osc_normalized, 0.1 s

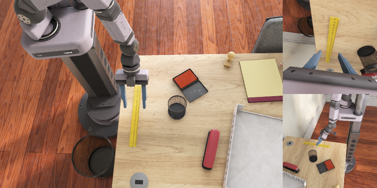R 313 319 61, 50 -6 -87, 11 99 0, 72. Camera 704 441 986, -43 -9 -90, 3 99 -11

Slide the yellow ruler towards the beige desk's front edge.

[0.005, -0.003, -0.008, 0.000, 0.000, -0.004, 0.15]
